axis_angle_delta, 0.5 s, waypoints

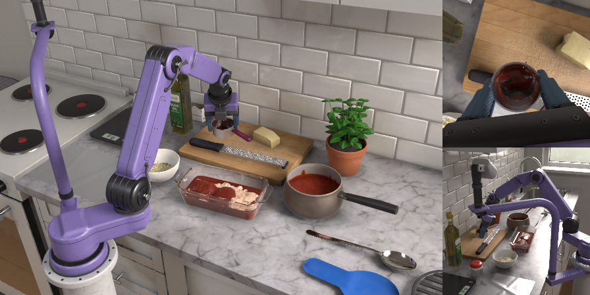R 439 399 105, 11 34 -93, 96 -29 1, 68. Camera 147 -872 869, 18 82 -54, 97 -25 -5

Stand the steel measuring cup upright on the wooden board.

position: 2.0 9.0 -3.7; rotation: 0.40 -0.08 -0.91 5.4; gripper: 5.9
